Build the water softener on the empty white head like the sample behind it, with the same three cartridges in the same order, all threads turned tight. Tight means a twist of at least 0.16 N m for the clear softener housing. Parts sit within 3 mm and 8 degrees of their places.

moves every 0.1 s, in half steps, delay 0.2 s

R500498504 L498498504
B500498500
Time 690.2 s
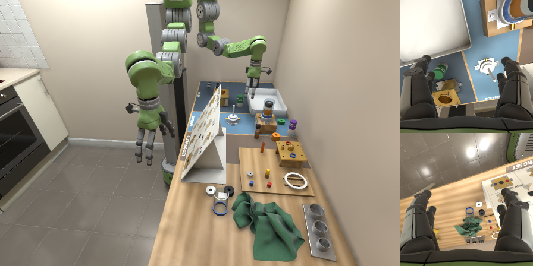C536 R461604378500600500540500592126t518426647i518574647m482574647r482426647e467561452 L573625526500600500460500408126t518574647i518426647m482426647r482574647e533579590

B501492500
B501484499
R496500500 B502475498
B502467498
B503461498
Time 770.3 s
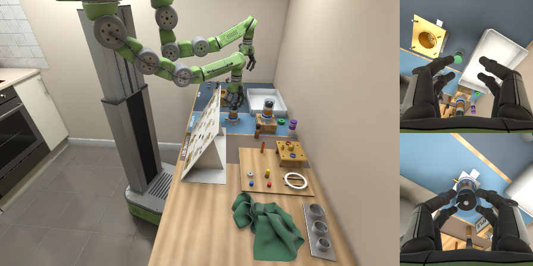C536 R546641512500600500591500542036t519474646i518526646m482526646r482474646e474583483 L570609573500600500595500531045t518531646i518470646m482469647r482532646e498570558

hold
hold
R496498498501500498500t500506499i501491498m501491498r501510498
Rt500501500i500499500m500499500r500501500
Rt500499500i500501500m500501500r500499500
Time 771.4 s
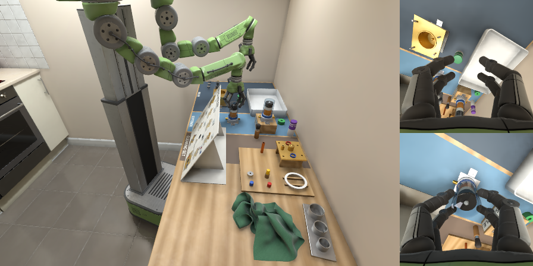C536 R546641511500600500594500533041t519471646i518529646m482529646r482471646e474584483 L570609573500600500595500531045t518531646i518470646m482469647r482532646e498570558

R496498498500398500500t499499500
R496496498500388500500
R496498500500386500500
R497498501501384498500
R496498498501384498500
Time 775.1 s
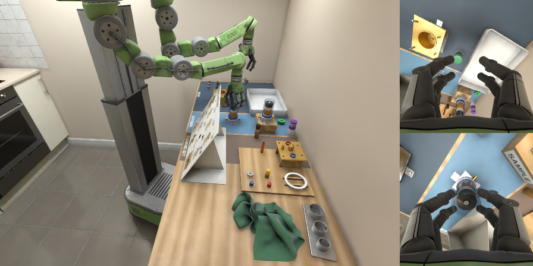C536 R546641511500600500558500419040t518472647i518528647m482528647r482472647e474575483 L570609573500600500595500531045t518531646i518470646m482469647r482532646e498570558

R498500499500594500500t500515496i500480494m500480494r500521494
R498498499500602500500r500520494
R496498498501606498500
R498498499501606498500i500481494
R498498499500606500500t499512496
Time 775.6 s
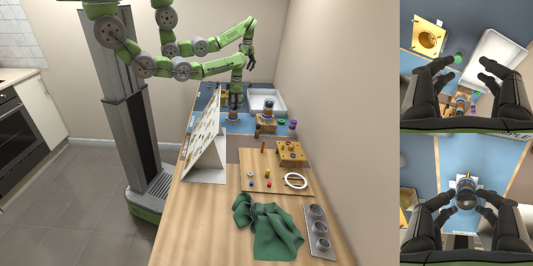C536 R546641511499600500495500400036t519474646i518526646m482526646r482474646e474577483 L570609573500600500595500531045t518531646i518470646m482469647r482532646e498570558

R498498499500606500500
R498498499500606500500
R496498498500604500500
R496498498500604500500
R498498499500604500500
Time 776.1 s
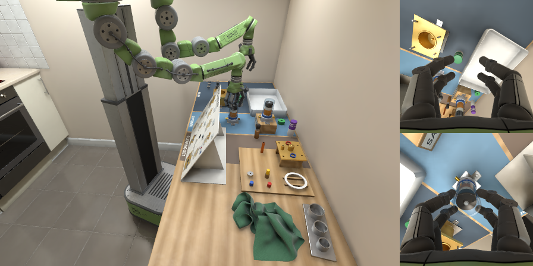C536 R546641512500600500416500446036t518474646i518526646m482526646r482474646e474579483 L570609573500600500595500531045t518531646i518470646m482469647r482532646e498570558

R496498498500606500500
R496498498500606500500
R496498498500606500500
R496498498500606500500
R496498498500606500500
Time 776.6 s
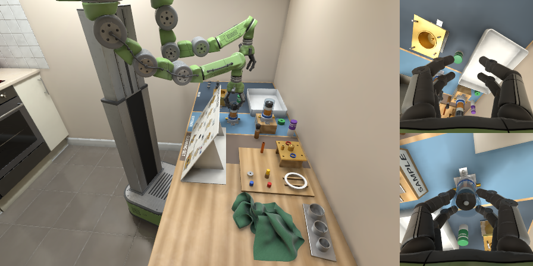C536 R546641512500600500407500537036t518474646i518526646m482526646r482474646e474581483 L570609573500600500595500531045t518531646i518470646m482469647r482532646e498570558

R496498498500606500500
R496498498500604500500
R496498498500586500500
R496498498500568500500
R496498498500550500500
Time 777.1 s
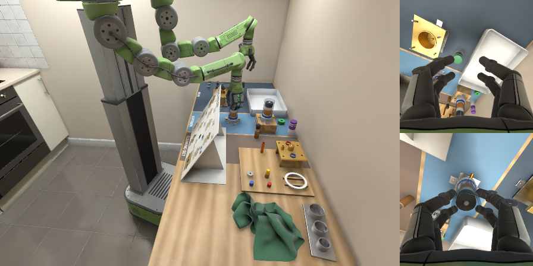C536 R546641512500600500467500594036t518474646i518526646m482526646r482474646e474582483 L570609573500600500595500531045t518531646i518470646m482469647r482532646e498570558

R496498498500538500500
R496498498500534500500
R496498498500534500500
R496498498500534500500
R496498498500534500500
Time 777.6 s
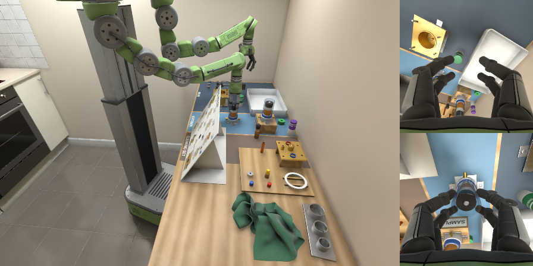C536 R546641511500600500521500598036t518474646i518526646m482526646r482474646e474583483 L570609573500600500595500531045t518531646i518470646m482469647r482532646e498570558

R496498498501534498500
R496498498501534498500
R496498498500534500500
R496498498500534500500
R496498498500526500500
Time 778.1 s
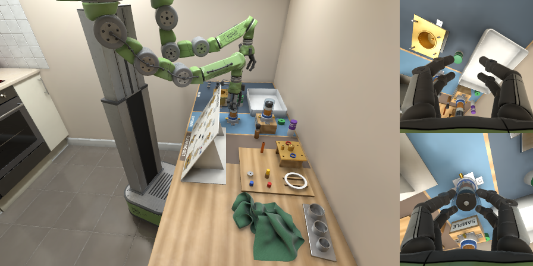C536 R546641511500600500549500587036t518474646i518526646m482526646r482474646e474583483 L570609573500600500595500531045t518531646i518470646m482469647r482532646e498570558

R496498498500518500500
R496498498500500500500
hold
hold
hold
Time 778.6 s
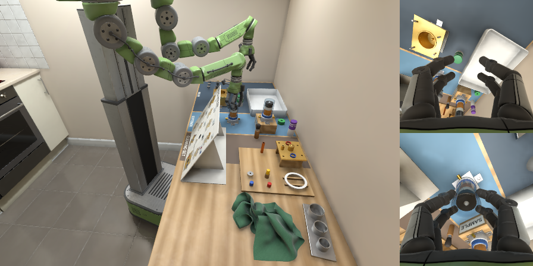C536 R546641511500600500562500579036t518474646i518525646m482526646r482475646e474583483 L570609573500600500595500531045t518531646i518470646m482469647r482532646e498570558

hold
Rt500511497i501483495m501483495r501516495
Rt500505499i500492498m500492498r500508498
Rt500499500i500500501m500501500r500500501
R496498498500502500500t500499500i500501500r500499500
R496496498t500498500i500502500m500501500r500498500
R496494498t500498500m500502500r500498500
R496484498t500496500i500503500m500503500r500496500
R497468501t500491500i500510500m500511500r500489500
R497444501t500487500i500517499m500515500r500486500
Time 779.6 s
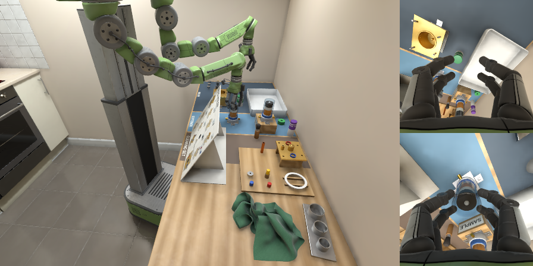C536 R546641511500600500561500579042t518471646i518529647m482529646r482472647e474583483 L570609573500600500595500531045t518531646i518470646m482469647r482532646e498570558

R495426502i500513500m500512500
R493414510i500507500
R488412523i500501500m500502500
R484420537
R481436542
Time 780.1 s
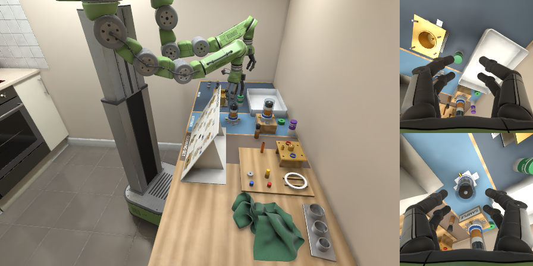C536 R546624513501600500561500579070t518458646i518543647m482543647r482458647e475579484 L570609573500600500595500531045t518531646i518470646m482469647r482532646e498570558

R484454537
R488470525
R491484513
hold
hold
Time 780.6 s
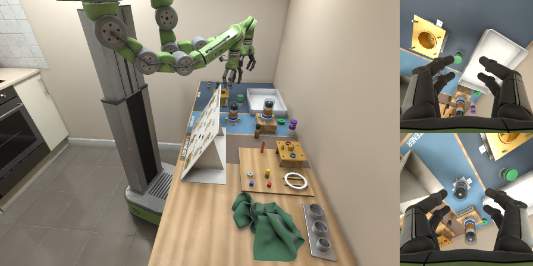C536 R542611522500600500561500579070t518457646i518543647m482543647r482458647e476572490 L570609573500600500595500531045t518531646i518470646m482469647r482532646e498570558

hold
hold
hold
hold
hold
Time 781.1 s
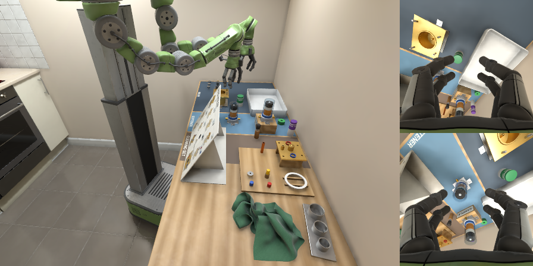C536 R542611522500600500561500579070t518457646i518543647m482543647r482458647e476571490 L570609573500600500595500531045t518531646i518470646m482469647r482532646e498570558

hold
hold
hold
hold
hold
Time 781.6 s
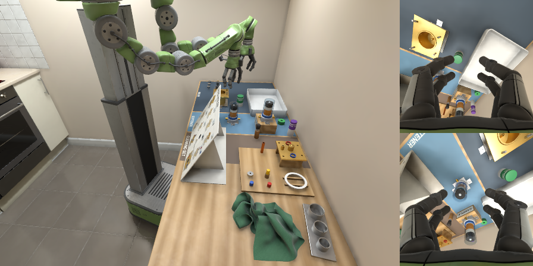C536 R542611522500600500561500579070t518457646i518543647m482543647r482458647e476572490 L570609573500600500595500531045t518531646i518470646m482469647r482532646e498570558

done
